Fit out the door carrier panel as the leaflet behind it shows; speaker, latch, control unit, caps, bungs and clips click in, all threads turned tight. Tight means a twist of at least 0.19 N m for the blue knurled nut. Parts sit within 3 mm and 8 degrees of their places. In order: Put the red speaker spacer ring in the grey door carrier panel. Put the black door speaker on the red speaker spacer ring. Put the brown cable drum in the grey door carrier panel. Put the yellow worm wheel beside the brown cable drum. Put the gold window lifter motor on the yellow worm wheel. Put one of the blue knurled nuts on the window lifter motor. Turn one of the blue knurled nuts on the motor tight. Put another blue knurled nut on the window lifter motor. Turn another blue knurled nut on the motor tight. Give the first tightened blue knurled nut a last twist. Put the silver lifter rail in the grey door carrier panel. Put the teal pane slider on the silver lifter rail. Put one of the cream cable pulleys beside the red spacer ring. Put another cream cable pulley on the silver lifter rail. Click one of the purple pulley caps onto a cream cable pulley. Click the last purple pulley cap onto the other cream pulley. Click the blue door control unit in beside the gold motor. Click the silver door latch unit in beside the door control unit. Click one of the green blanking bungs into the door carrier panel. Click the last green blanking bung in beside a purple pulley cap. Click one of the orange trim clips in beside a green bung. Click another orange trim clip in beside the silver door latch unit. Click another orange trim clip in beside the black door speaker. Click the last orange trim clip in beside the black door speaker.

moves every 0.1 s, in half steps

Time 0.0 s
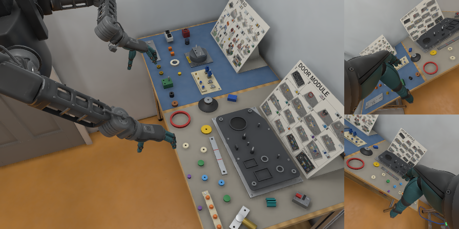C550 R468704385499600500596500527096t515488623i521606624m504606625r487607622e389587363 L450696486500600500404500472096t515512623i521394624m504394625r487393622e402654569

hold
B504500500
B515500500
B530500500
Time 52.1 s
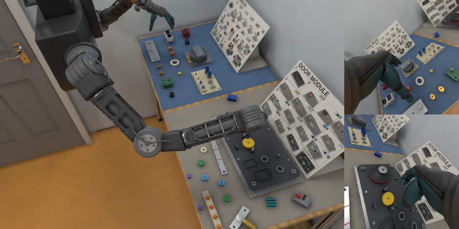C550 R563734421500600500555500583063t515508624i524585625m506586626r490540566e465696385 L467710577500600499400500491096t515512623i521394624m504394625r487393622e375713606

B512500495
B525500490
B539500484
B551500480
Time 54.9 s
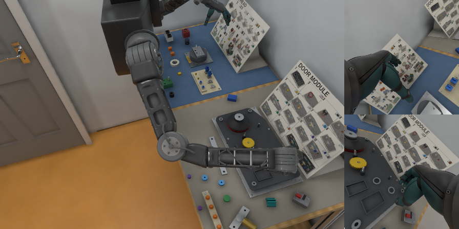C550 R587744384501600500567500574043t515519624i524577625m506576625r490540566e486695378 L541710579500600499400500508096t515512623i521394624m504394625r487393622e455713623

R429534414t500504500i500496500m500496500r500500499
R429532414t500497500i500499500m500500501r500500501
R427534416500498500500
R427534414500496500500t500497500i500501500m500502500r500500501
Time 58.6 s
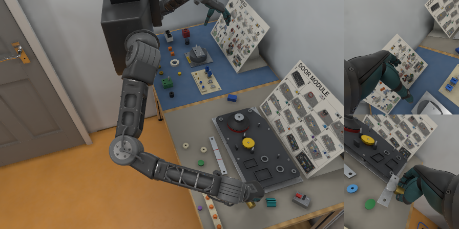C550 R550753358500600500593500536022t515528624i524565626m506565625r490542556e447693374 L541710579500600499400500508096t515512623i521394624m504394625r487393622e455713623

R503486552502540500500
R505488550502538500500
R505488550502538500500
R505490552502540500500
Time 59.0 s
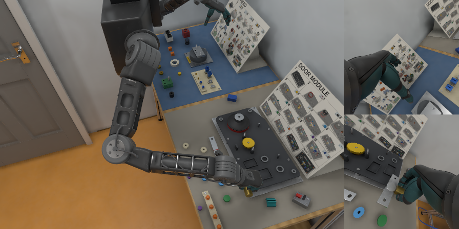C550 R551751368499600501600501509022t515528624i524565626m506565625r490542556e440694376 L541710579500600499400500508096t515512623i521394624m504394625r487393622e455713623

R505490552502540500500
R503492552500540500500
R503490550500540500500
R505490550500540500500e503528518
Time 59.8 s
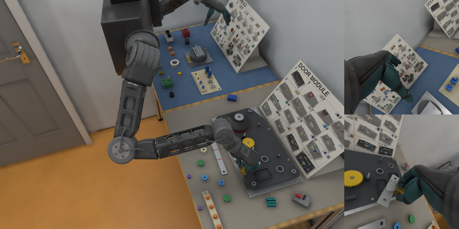C550 R553748389500600501589501455022t515528624i524565626m506565625r490542556e440706385 L541710579500600499400500508096t515512623i521394624m504394625r487393622e455713623

R505490550500538502500
R505490550500538502500
R505490550500540500500
R505490552500540500500
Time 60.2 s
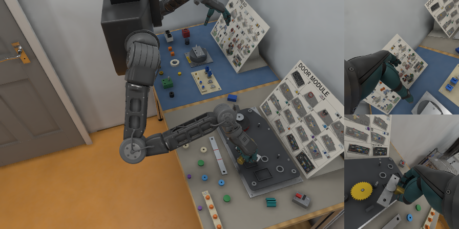C550 R554746399500600501573501432022t515528624i524565626m506565625r490542556e448714390 L541710579500600499400500508096t515512623i521394624m504394625r487393622e455713623

R505490552500540500500e554532527
R505492550500538502500
R505492550500538502500
R505494550500538500500
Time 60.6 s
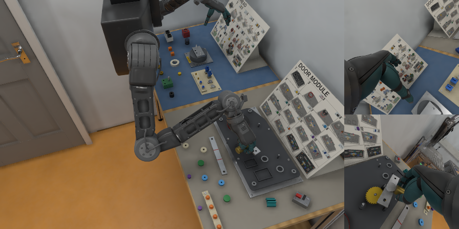C550 R554744409499600501552501414022t515528624i524565626m506565625r490542556e458720396 L541710579500600499400500508096t515512623i521394624m504394625r487393622e455713623

R505498550500538500500
R503502546500536502500
R502508536500528502500
R503514524500520500500
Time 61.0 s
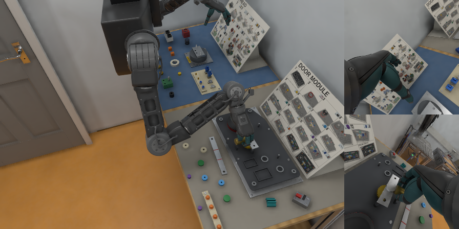C550 R555745418499600501531501405022t515528624i524565626m506565625r490542556e468726406 L541710579500600499400500508096t515512623i521394624m504394625r487393622e455713623

R501512512
Ri496481492r499501500
hold
hold
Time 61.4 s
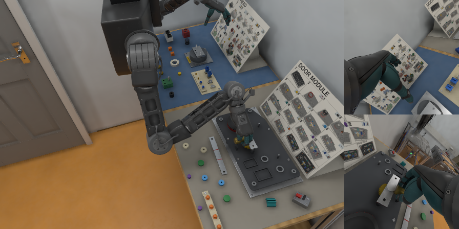C550 R555747419500600501528501404022t515528624i522565625m506565625r489543556e469727408 L541710579500600499400500508096t515512623i521394624m504394625r487393622e455713623

R500502500502500492500
R498506500503502484500
R496508500501502486500
R498508500
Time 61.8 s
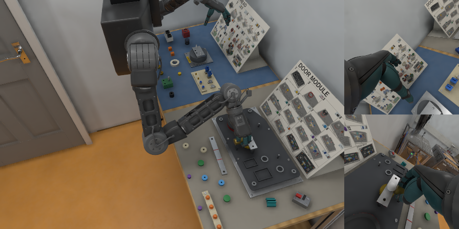C550 R555748419507600502528500404022t515528624i522565625m506565625r489543556e464727408 L541710579500600499400500508096t515512623i521394624m504394625r487393622e455713623

R502508500
R502510500
R500508500
hold
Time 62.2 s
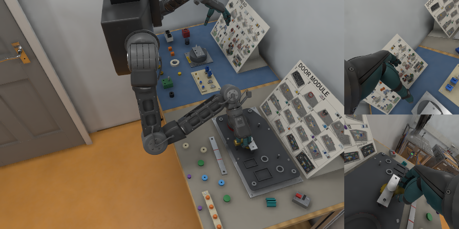C550 R555750419507600502528500404022t515528624i522565625m506565625r489543556e463727408 L541710579500600499400500508096t515512623i521394624m504394625r487393622e455713623

hold
hold
R500504500
R500512500
R500516500
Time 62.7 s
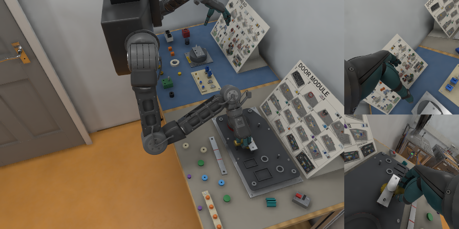C550 R555751419507600502528500404022t515528624i522565625m506565625r489543556e463728408 L541710579500600499400500508096t515512623i521394624m504394625r487393622e455713623

R500516498t503525491i499486496m500488495
Rt501509498i500495499m500496499
Rt500499500i500501500m500501500
R498498500t500497500i499503500m500503500
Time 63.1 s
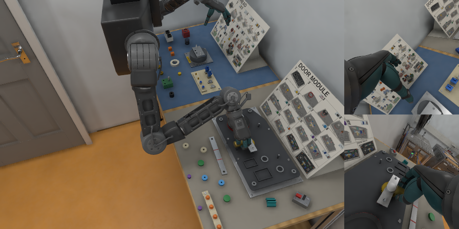C550 R555753419507600502528500404024t515527624i523565626m506565625r489543556e462728409 L541710579500600499400500508096t515512623i521394624m504394625r487393622e455713623

Rt500496500i499505500m500505500
Rt500493500i500509500m500508500r500498504
Rt500494500i501506500r500499505
Rt500497500i502503500m500503500r501499505
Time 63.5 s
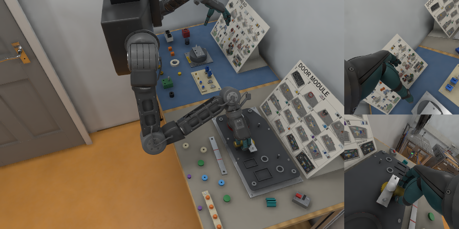C550 R555753419507600502528500404038t515520624i522573626m506573625r489542559e462728409 L541710579500600499400500508096t515512623i521394624m504394625r487393622e455713623

R500496500t500501500i501499500m501499500r501499505
R498474496500498500500r501499505
R495452490500494500500i500499500r500499504
R487446477500488500500
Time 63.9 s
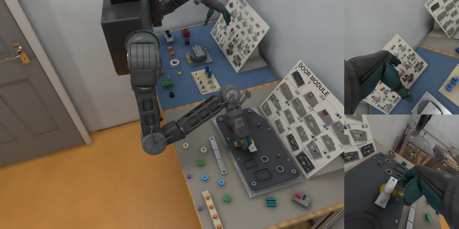C550 R555748418508600502529500404036t515521624i523573626m507572625r490541565e463727408 L541710579500600499400500508096t515512623i521394624m504394625r487393622e455713623

R476458463498482502500
R463484448498472504500
R456510436498466504500
R452532429496462504500
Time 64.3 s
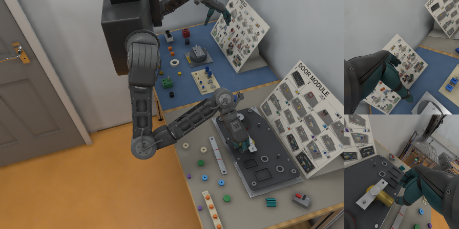C550 R548744409505600502546500411036t515521624i523573626m507572625r490540566e451721399 L541710579500600499400500508096t515512623i521394624m504394625r487393622e455713623

R452546427496462504500
R452554427498462504500
R452558427498462502500e402432476
R450560427498462502500e417430479
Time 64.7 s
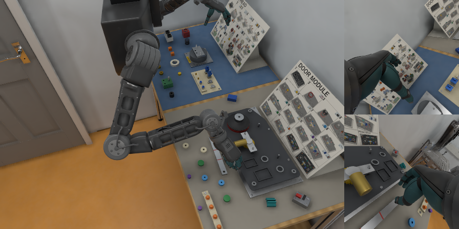C550 R538755394502600501568500427036t515521624i523573626m507572625r490540566e430709392 L541710579500600499400500508096t515512623i521394624m504394625r487393622e455713623

R452558431498464502500e433432480
R463546442498470502500e455450487
R474532459500478502500e470472498
R487518479500488500500e484492505
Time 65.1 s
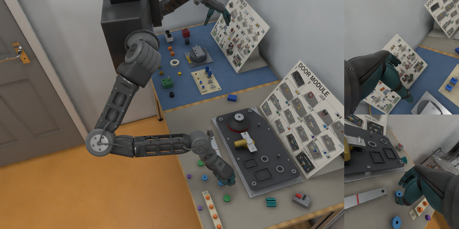C550 R530764382500600501582501443036t515521624i523573626m507572625r490540566e420699390 L541710579500600499400500508096t515512623i521394624m504394625r487393622e455713623

R494508492
hold
hold
R500508502
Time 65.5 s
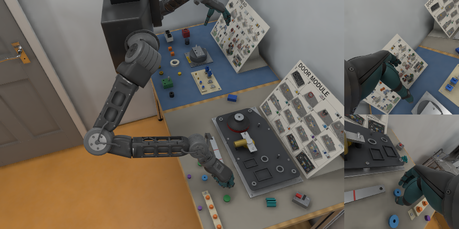C550 R529765381500600501583500444036t515521624i523572626m507572625r490540566e419698390 L541710579500600499400500508096t515512623i521394624m504394625r487393622e455713623

R500518502t500504500i500495500m500495500
R500522502
R500520500t500504500i500495500m500495500
R500512500t500504500i500494500m500495500
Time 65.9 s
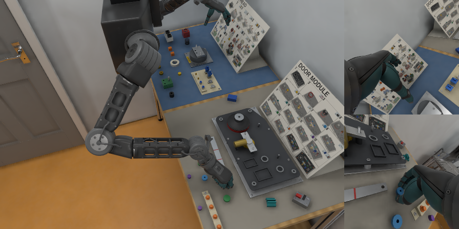C550 R529769381500600501583500444027t515525624i523567626m507567625r490540566e420700391 L541710579500600499400500508096t515512623i521394624m504394625r487393622e455713623

Rt500504500i500495500m500495500
Rt500504500i500494500m500495500
Rt500504500i500494500m500494500
Rt500499500i500494500m500494500
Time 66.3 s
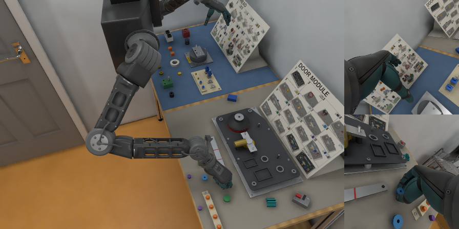C550 R529769381500600501583500444019t515528625i524561626m507561626r490540566e420700391 L541710579500600499400500508096t515512623i521394624m504394625r487393622e455713623

Rt500503499i500498499m499498499
R500498500t501511497i499496498m499497498r500500498
R508480508500494500500t502519495i499495498m499496497r500500497
R519458515500488500500t502519495i499493498m500494497
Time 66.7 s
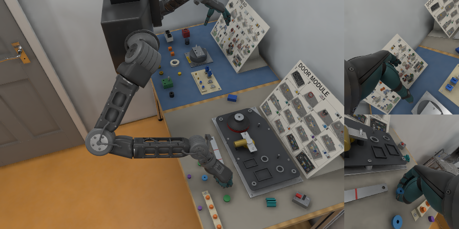C550 R530767382500600501584500447016t515530624i524561626m506561625r490541563e420700391 L541710579500600499400500508096t515512623i521394624m504394625r487393622e455713623

R534448528500478500500i499491497m500492497r500500497
R546450537500468500500t501516495i498489496r500500497
R553456545500464500500
R555462545500462500500r500500497e555468449
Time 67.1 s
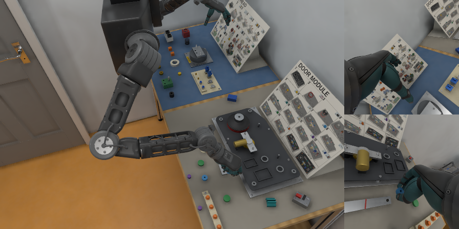C550 R538758388500600500593500463016t515530624i524561626m506560625r490541561e426695383 L541710579500600499400500508096t515512623i521394624m504394625r487393622e455713623

R555470547502462500500e561466450
R555472547500462500500
R555474547500464500500t501517495r500501498
R555476545500464500500
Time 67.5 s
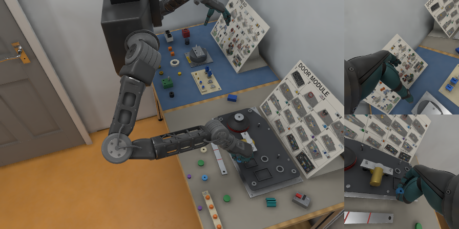C550 R550752399499600500600501491016t515530624i524561625m506560625r490541558e439689374 L541710579500600499400500508096t515512623i521394624m504394625r487393622e455713623

R555476545502462500500
R555476545502462500500r500501499
R553480545502464500500
R548486541500468498500e581444477
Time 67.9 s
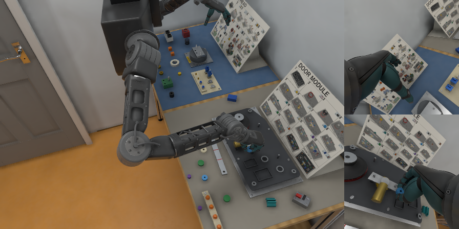C550 R561748408499600501598501518016t515530624i524561625m506560625r490542556e455680367 L541710579500600499400500508096t515512623i521394624m504394625r487393622e455713623

R536496532500474498500e567448484
R523504521500482500500e552460491
R511506509e526482496
Re510494499
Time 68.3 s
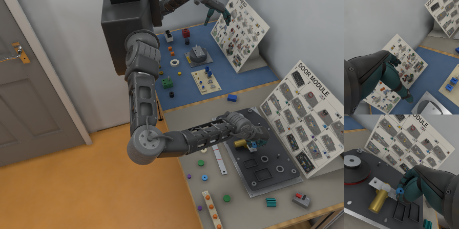C550 R566748412499600500596501528016t515530624i524561625m506560625r490542556e466672365 L541710579500600499400500508096t515512623i521394624m504394625r487393622e455713623

R500502500
hold
hold
R498504500502500498500
R498508498
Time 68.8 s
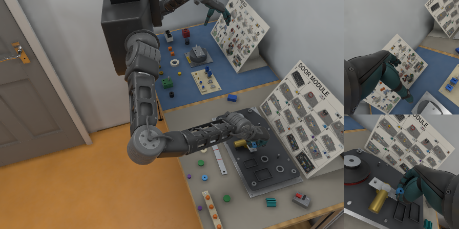C550 R566748412499600500596500528016t515530624i524561625m506560625r490542556e466672365 L541710579500600499400500508096t515512623i521394624m504394625r487393622e455713623

R498510498502500498500
R500508500
R500512500
R500514500
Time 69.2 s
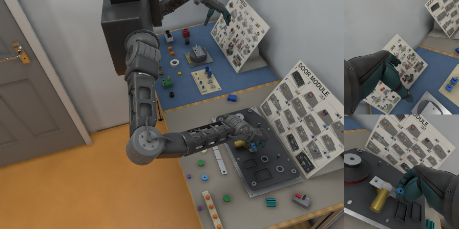C550 R565750412501600502596499528016t515530624i524561625m506560625r490542556e465673365 L541710579500600499400500508096t515512623i521394624m504394625r487393622e455713623

R500510500
R500504500
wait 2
R498500500
R496500498500504500500
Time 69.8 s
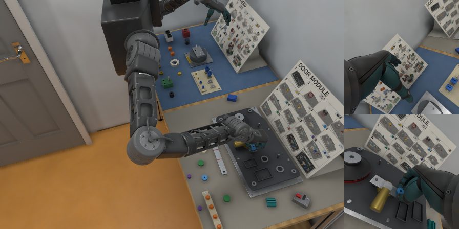C550 R565752412501600502596499528016t515530624i524561625m506560625r490542556e466673365 L541710579500600499400500508096t515512623i521394624m504394625r487393622e455713623

R496502498500524500500
R496502500500548500500
R496502500500576502500
R498502500500598502500
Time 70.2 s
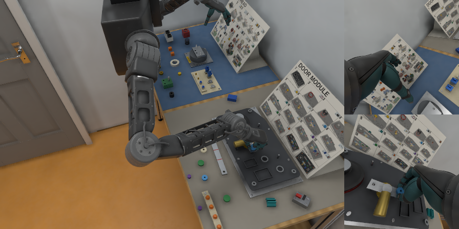C550 R565752412501600501600499498016t514531624i524562626m506561626r490542556e461685369 L541710579500600499400500508096t515512623i521394624m504394625r487393622e455713623

R498502502500610500500
R498502502500612498500
R500502502500612500500
R500502502498608500500e567590590
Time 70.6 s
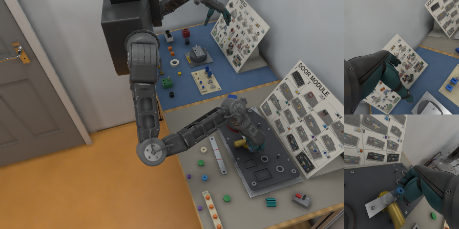C550 R565752412502600501571499430016t514531624i524561625m506561626r490542556e466709384 L541710579500600499400500508096t515512623i521394624m504394625r487393622e455713623

R500500502498588502500
R498500502498568502500
R498502502500556500500
R502500502500552500500e532540572
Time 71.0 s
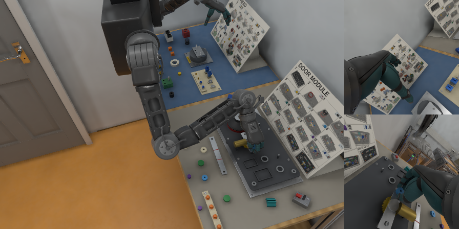C550 R565751412502600499531499405016t514531624i524561625m506561626r490542556e477719397 L541710579500600499400500508096t515512623i521394624m504394625r487393622e455713623

R506498504500542498500t503516495m500491496r500501499e517564621
R502500502500532500500e503572656
R496502502500526502500e504548630
R498502502498524502500t505516495e511522589
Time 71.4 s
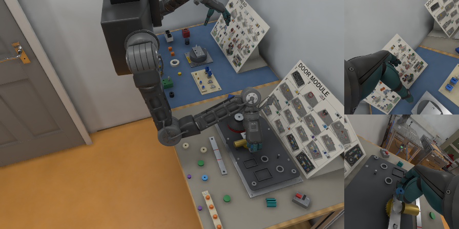C550 R566751412502600500501500400016t514531624i524561625m507561626r490543556e479731422 L541710579500600499400500508096t515512623i521394624m504394625r487393622e455713623

R500502502498522500500e516512569
R500502502500522500500e518510569
R500502502500522500500e520504567
R500502502500524500500e520500561
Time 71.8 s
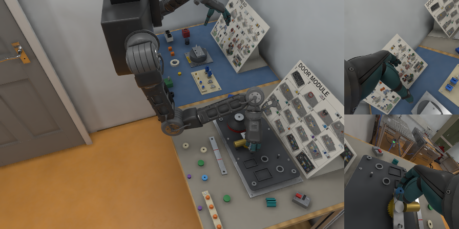C550 R566751412501600499486499401016t515530624i524561625m507561625r490543555e482733436 L541710579500600499400500508096t515512623i521394624m504394625r487393622e455713623

R500502502498524500500e521498557
R500502502500524500500t503512496i499492497m499493497e523494557
R500502502500536500500t501504499i500497499m500498499e536486574
R500502502500546500500t500499500i500501500m500501500e549476585
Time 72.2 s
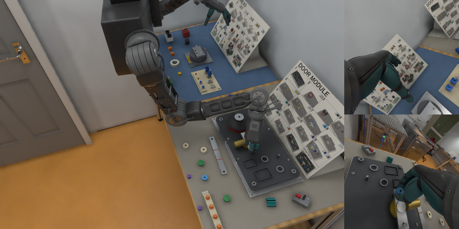C550 R566751412501600499467500406016t515529624i524561625m507560625r490543555e487731448 L541710579500600499400500508096t515512623i521394624m504394625r487393622e455713623

R500502504498536502500t500497500i500504500m500504500
Rt500495500i500505500m500505500
Rt500494500i499507499m500507499r500498504
Rt500498500i499505500m500506500r500497506
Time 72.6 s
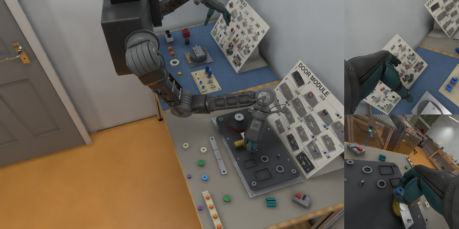C550 R566751412500600498452499412027t515525624i524567625m507566625r490543556e492729455 L541710579500600499400500508096t515512623i521394624m504394625r487393622e455713623

R502500500500496498500i500503500m499503500r500497507
R502498498500476498500r500499506e476512471
R502498498500450500500i500499500r500500505e452524437
R500498496500422502500m500499500e427528420
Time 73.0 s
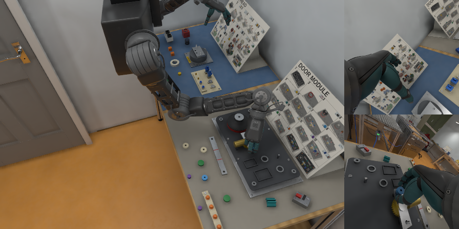C550 R566751412501600498467499405030t515525624i524570625m506569625r490540564e488731450 L541710579500600499400500508096t515512623i521394624m504394625r487393622e455713623

R498498498502400500500
R498496500502390500500e400514406
R498496500500386500500e402498369
R500496498500386500500e408482365
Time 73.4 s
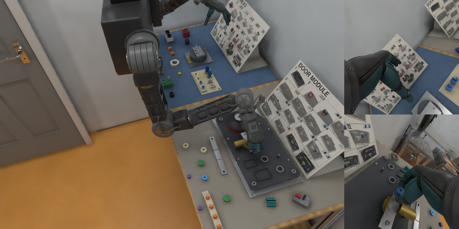C550 R566751412501600499539499408029t515525624i524569625m506569625r490540566e469734430 L541710579500600499400500508096t515512623i521394624m504394625r487393622e455713623

R500498498502386500500
R500498500502386500500
R500498498502386498500
R500496496502386498500
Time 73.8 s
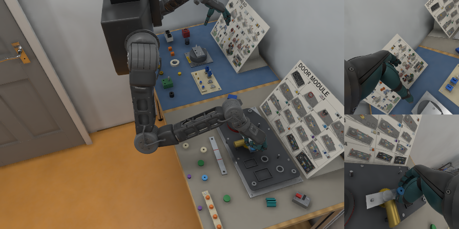C550 R565751412500600500593500464028t515525624i524569625m506569625r490540566e455727407 L541710579500600499400500508096t515512623i521394624m504394625r487393622e455713623

R502496496502386498500
R502496496502388500500
R504496496502388500500e531426412
R504496496502388500500
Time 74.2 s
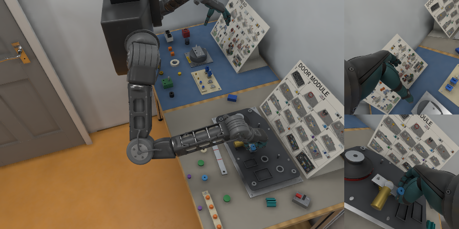C550 R565751412499600500591501541028t515525624i524569625m506569625r490540566e456711387 L541710579500600499400500508096t515512623i521394624m504394625r487393622e455713623

R504498498504386500500e570454456
R504498496504386500500
R506496498502386500500
R506496498502388500500
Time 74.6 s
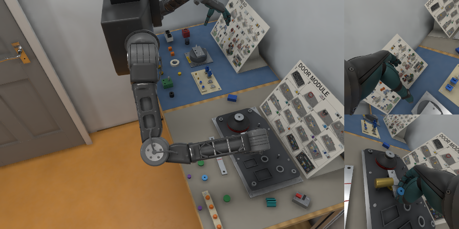C550 R565751412499600501535500594028t515525624i524569625m506569625r490540566e472703380 L541710579500600499400500508096t515512623i521394624m504394625r487393622e455713623

R504496498502388500500
R502498500500388500500
R502500500500386500500t500504500i500496500m500495500
R502502502498386502500
